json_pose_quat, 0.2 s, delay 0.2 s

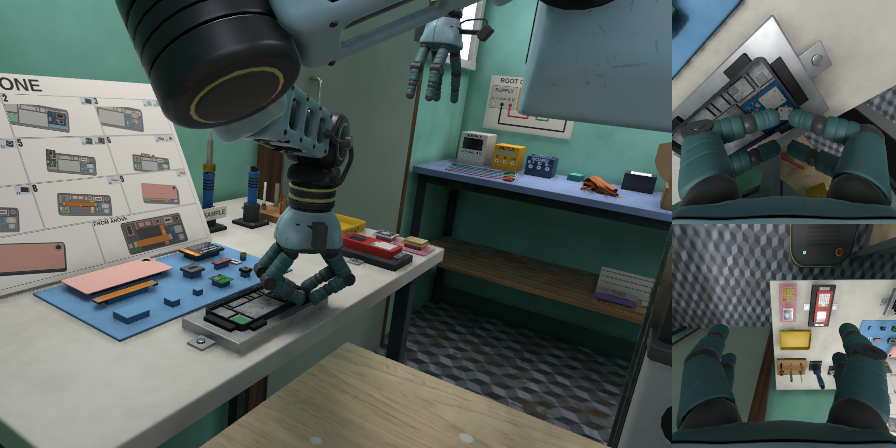R 355 -270 1122, 0 0 -100, 0 100 0, 112, tips 19 -66 131, 19 66 131, -19 66 131, -19 -66 131. L 334 140 834, 0 0 -100, -60 -80 0, 6, tips 19 11 109, 19 -11 109, -19 -11 109, -19 11 109. Base. Camera -9 659 1119, 49 -83 -26, -84 -53 11
{"right": {"position": [0.355, -0.270, 1.122], "rotation": [0.001, 0.000, -1.000, -0.001], "gripper": 0.112, "thumb": [0.019, -0.066, 0.131], "index": [0.019, 0.066, 0.131], "middle": [-0.019, 0.066, 0.131], "ring": [-0.019, -0.066, 0.131]}, "left": {"position": [0.334, 0.140, 0.834], "rotation": [0.000, 0.950, -0.313, -0.002], "gripper": 0.006, "thumb": [0.019, 0.011, 0.109], "index": [0.019, -0.011, 0.109], "middle": [-0.019, -0.011, 0.109], "ring": [-0.019, 0.011, 0.109]}, "base": [0.000, 0.000, 0.000]}

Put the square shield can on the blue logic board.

{"left": {"position": [0.334, 0.139, 0.833], "gripper": 0.000, "thumb": [0.019, 0.007, 0.109], "index": [0.019, -0.006, 0.109], "middle": [-0.019, -0.006, 0.109], "ring": [-0.019, 0.006, 0.109]}}
